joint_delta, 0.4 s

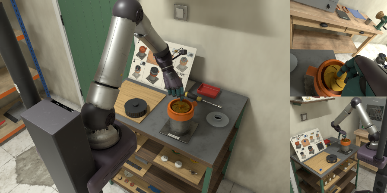R joints -2 38 2 97 144 -71 -24, 495 -86 196, 14 -11 -98, -62 -78 0, 45, tips 15 0 125, 15 75 125, 6 44 74, -10 40 66, -21 39 59. Torso joints 813. Base. Camera -318 -475 896, 64 46 -62, 56 -83 -4

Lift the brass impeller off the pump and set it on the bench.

R430448437666339637716482t500518500i500498500m500500500l500500500 B500500500
